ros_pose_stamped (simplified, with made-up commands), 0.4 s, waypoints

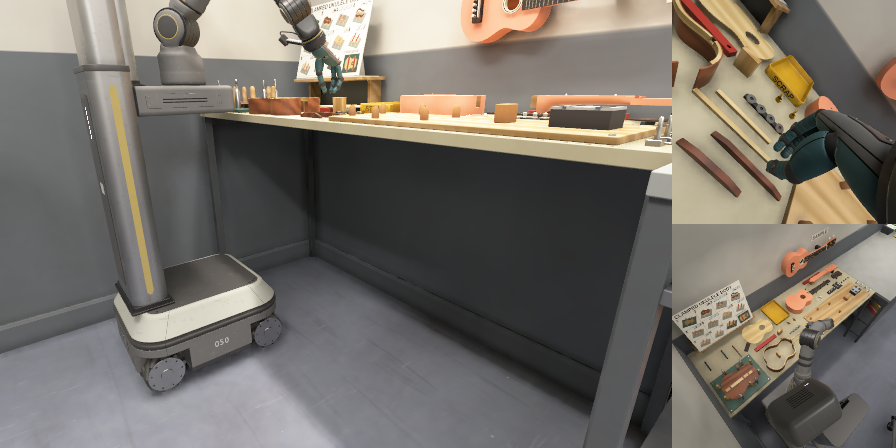R 325 -383 877, 0 0 -100, 100 0 0, 13, tips 13 27 104, 17 52 105, 3 53 105. Base. Camera -374 -1303 877, 58 74 -32, 78 -62 -1
pose: {position: {x: 0.3246, y: -0.3833, z: 0.8775}, orientation: {x: 0.705, y: 0.709, z: -0.001, w: 0.002}}
gripper: {position: 0.0131}
thumb: {thumb_x: 0.0127, thumb_y: 0.0265, thumb_z: 0.1043}
index: {index_x: 0.0175, index_y: 0.0519, index_z: 0.1051}
middle: {middle_x: 0.0035, middle_y: 0.0526, middle_z: 0.1049}
base: {forward: 0.0000, left: 0.0000, turn_left: 0.000}

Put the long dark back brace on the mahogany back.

pose: {position: {x: 0.3255, y: -0.3861, z: 0.8759}, orientation: {x: 0.705, y: 0.709, z: 0.000, w: 0.000}}
gripper: {position: 0.0138}
thumb: {thumb_x: 0.0125, thumb_y: 0.0261, thumb_z: 0.1038}
index: {index_x: 0.0172, index_y: 0.0523, index_z: 0.1051}
base: {forward: -0.0016, left: 0.0067, turn_left: 0.000}
